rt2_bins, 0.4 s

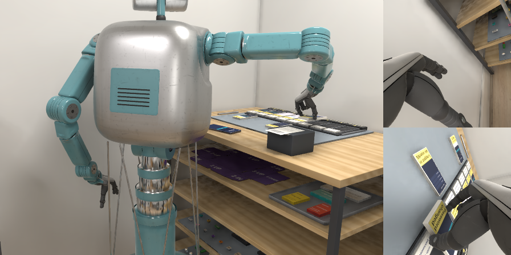R 412 -532 909, 28 -27 -92, 61 79 -4, 34, tips 15 13 124, 15 79 125, 7 44 64. L 100 270 532, 14 0 -99, -99 0 -14, 96, tips 15 12 123, 21 -106 124, 4 -106 125. Base. Camera -1183 -568 1200, 92 32 -22, 33 -94 1

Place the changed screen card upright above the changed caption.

0 188 115 123 127 135 130 206 128 128 128 128 128 128 128 128 128 128 128 128 128 128 128 0 128 128 128 128 128 128 128 128 128 128 128 128
